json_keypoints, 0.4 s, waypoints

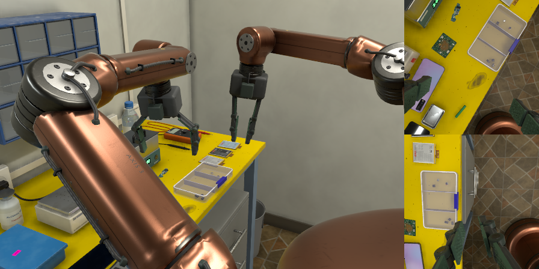R 767 -27 201, 6 9 -99, -48 -87 -10, 28. L 746 190 194, 16 -13 -98, -48 -87 4, 131. Camera -134 358 620, 88 -26 -39, -29 -96 -1
{"right": {"points": [760.0, -37.9, 320.7, 778.1, -6.6, 203.8, 755.1, -48.0, 198.8]}, "left": {"points": [726.6, 205.7, 311.2, 709.3, 124.2, 196.5, 782.2, 256.3, 191.0]}}

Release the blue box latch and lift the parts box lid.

{"right": {"points": [801.5, -11.6, 228.0, 829.4, 19.6, 113.0, 799.3, -16.7, 105.7]}, "left": {"points": [769.4, 153.8, 217.9, 746.5, 71.0, 105.1, 843.1, 187.0, 101.5]}}
